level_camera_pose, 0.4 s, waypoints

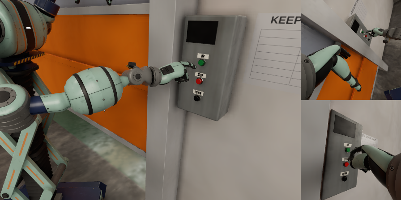R 125 197 676, 52 60 61, 76 -65 -1, 0, tips 33 78 95, 29 111 121, 6 40 64, -10 38 59. L -219 -72 796, -4 98 21, -99 -1 -16, 96, tips 15 12 123, 21 -106 124, 4 -106 125, -13 -107 122. Camera 1297, 1 39 92, 100 -3 0
R531549419552560561576435499000t500500500i500500500m500500500r500500500 L445482449496598521401499484096t500500500i500500500m500500500r500500500

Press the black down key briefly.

R529568416552560561576435499000i500499500m500500501r500499501
